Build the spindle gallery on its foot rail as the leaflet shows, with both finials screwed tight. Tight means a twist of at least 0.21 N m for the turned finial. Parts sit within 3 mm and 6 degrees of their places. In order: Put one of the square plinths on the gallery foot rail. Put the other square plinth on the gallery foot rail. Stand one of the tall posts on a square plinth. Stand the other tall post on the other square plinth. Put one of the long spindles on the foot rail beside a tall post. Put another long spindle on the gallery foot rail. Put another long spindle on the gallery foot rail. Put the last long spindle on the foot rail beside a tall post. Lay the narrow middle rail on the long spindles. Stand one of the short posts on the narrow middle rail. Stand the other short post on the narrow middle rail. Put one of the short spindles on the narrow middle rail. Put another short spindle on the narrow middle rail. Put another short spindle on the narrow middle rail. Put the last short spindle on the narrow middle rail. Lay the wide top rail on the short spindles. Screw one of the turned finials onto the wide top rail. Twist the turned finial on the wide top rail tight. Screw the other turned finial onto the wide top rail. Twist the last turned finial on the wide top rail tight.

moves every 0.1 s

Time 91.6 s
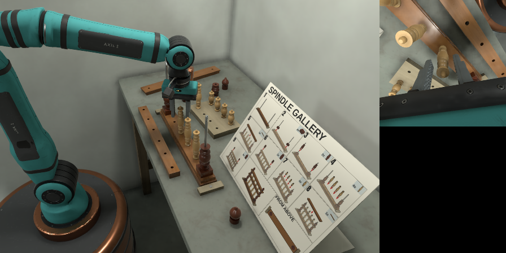C537 R493653463500600500401500515039

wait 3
R499488500
R500476500
R501462504500499500500
R503454510500498500500
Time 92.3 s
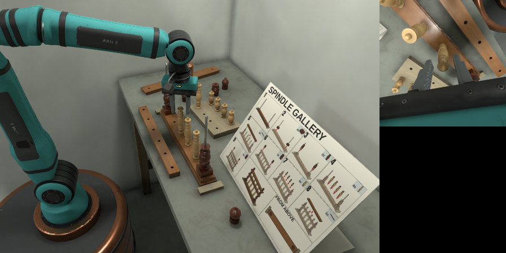C537 R493647464500600500401500514039

R509457524500496500500
R514466538500493500500
R520480553500491500500
R524492563500489500500
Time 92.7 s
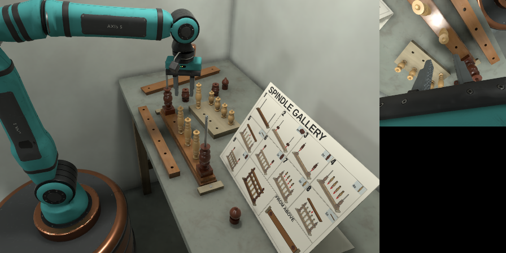C537 R497635474500600500400500508039

R526498569500488500500
R526501570501488500500
R524502564501489500500
R520504554501490500500
